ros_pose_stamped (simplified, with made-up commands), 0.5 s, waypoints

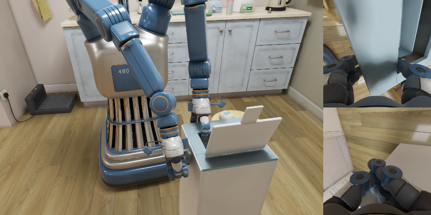R 657 71 507, 51 7 -86, -86 12 -50, 0, tips 0 2 110, 19 -7 110, -20 -7 110. L 507 202 539, 41 -7 -91, 90 -12 41, 64, tips 0 44 116, 11 -44 117, -19 -41 117. Camera 1108 -65 1026, -84 17 -52, 22 98 -3
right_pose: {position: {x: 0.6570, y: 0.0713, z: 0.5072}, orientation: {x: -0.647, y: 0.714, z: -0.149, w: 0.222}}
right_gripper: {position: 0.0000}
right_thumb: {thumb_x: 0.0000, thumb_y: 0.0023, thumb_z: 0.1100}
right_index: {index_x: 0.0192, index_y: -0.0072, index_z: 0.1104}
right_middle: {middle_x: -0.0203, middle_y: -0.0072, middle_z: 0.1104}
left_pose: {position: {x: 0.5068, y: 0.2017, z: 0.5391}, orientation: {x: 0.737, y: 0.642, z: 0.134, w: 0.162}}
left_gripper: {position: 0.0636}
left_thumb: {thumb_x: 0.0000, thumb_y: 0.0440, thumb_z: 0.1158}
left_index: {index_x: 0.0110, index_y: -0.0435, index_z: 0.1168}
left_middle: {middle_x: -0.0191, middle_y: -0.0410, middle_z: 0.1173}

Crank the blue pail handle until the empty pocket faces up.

right_pose: {position: {x: 0.6634, y: 0.0647, z: 0.5010}, orientation: {x: -0.641, y: 0.719, z: -0.147, w: 0.225}}
right_thumb: {thumb_x: 0.0000, thumb_y: -0.0053, thumb_z: 0.1142}
right_index: {index_x: 0.0165, index_y: 0.0032, index_z: 0.1168}
right_middle: {middle_x: -0.0166, middle_y: 0.0025, middle_z: 0.1169}
left_pose: {position: {x: 0.4998, y: 0.2030, z: 0.5396}, orientation: {x: 0.742, y: 0.634, z: 0.139, w: 0.165}}
left_gripper: {position: 0.0485}
left_thumb: {thumb_x: 0.0000, thumb_y: 0.0166, thumb_z: 0.1066}
left_index: {index_x: 0.0152, index_y: -0.0215, index_z: 0.1119}
left_middle: {middle_x: -0.0151, middle_y: -0.0218, middle_z: 0.1123}
